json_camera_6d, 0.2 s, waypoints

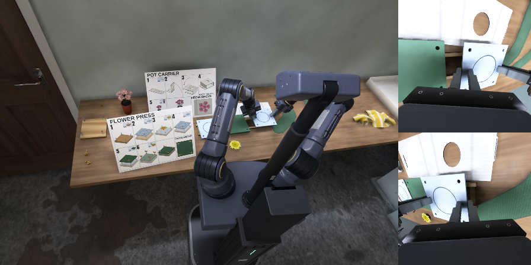R 466 -108 1527, -50 59 64, 85 17 50, 15. L 337 -96 1504, 34 50 80, 92 -35 -17, 16. Base. Camera 1172, 9 -60 -79
{"right": {"position": [0.466, -0.108, 1.527], "rotation": [-0.188, -0.789, 0.585, 0.846, 0.173, 0.505], "gripper": 0.015}, "left": {"position": [0.337, -0.096, 1.504], "rotation": [-0.197, -0.790, 0.580, 0.920, -0.353, -0.169], "gripper": 0.016}, "base": [0.000, 0.000, 0.000]}

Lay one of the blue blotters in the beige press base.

{"right": {"position": [0.465, -0.117, 1.516], "rotation": [-0.188, -0.791, 0.582, 0.832, 0.186, 0.522], "gripper": 0.013}, "left": {"position": [0.341, -0.105, 1.493], "rotation": [-0.197, -0.790, 0.581, 0.911, -0.367, -0.190], "gripper": 0.014}, "base": [0.000, 0.000, 0.000]}
